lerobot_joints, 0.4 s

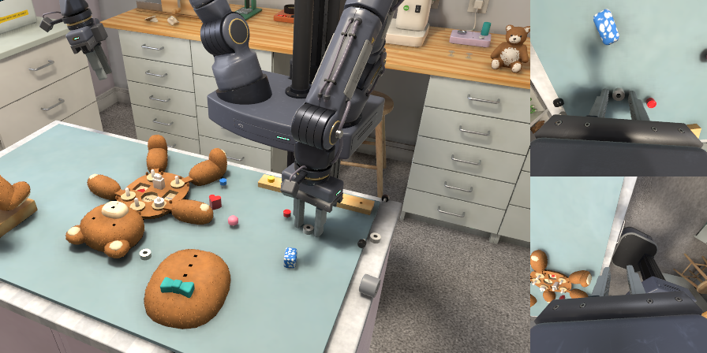R joints 10 13 -13 95 -6 77 40, 380 -357 185, -12 23 -97, -87 -50 0, 28. L joints 2 36 -10 99 -19 44 -3, 475 287 26, -1 -1 -100, -11 -99 1, 35. Torso joints 523. Base. Camera 1127 583 625, -71 -43 -56, -52 85 0
{"right_j1.pos": 10.0, "right_j2.pos": 12.5, "right_j3.pos": -13.0, "right_j4.pos": 95.0, "right_j5.pos": -6.5, "right_j6.pos": 76.7, "right_j7.pos": 40.2, "right_grip.pos": 26, "left_j1.pos": 2.4, "left_j2.pos": 36.3, "left_j3.pos": -10.4, "left_j4.pos": 98.7, "left_j5.pos": -19.4, "left_j6.pos": 43.6, "left_j7.pos": -2.7, "left_grip.pos": 32, "t1.pos": 522.8, "forward.pos": 0.0, "left.pos": 0.0, "turn_left.pos": 0.0}

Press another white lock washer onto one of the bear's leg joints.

{"right_j1.pos": 10.0, "right_j2.pos": 12.5, "right_j3.pos": -13.0, "right_j4.pos": 95.0, "right_j5.pos": -6.5, "right_j6.pos": 76.7, "right_j7.pos": 40.2, "right_grip.pos": 26, "left_j1.pos": 2.4, "left_j2.pos": 36.3, "left_j3.pos": -10.3, "left_j4.pos": 98.6, "left_j5.pos": -19.4, "left_j6.pos": 43.7, "left_j7.pos": -2.7, "left_grip.pos": 0, "t1.pos": 522.7, "forward.pos": 0.0, "left.pos": -0.1, "turn_left.pos": 0.0}
